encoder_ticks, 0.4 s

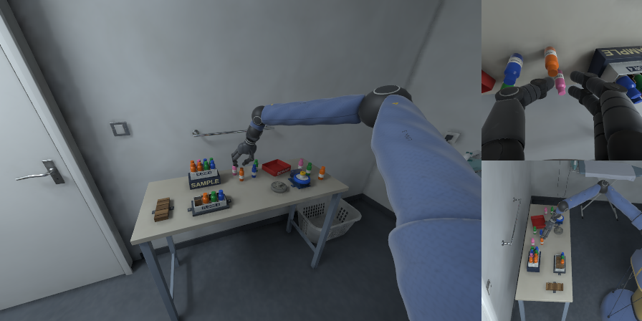R joints 116 43 -122 87 -52 8 52, 991 -328 137, 43 16 -89, 4 98 19, 26, tips 0 -25 176, 15 24 178, -15 23 178. Torso joints 611. Base. Head -19 26. Camera 144 -37 598, 85 -29 -44, -33 -94 0
3369,2535,664,3038,1451,2140,2639,26,0,-25,176,15,24,178,-15,23,178,611,0,0,2048,1830,2344

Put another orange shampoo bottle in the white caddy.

3358,2534,663,3021,1455,2124,2648,26,0,-25,176,15,25,178,-15,23,178,612,0,0,2048,1830,2344
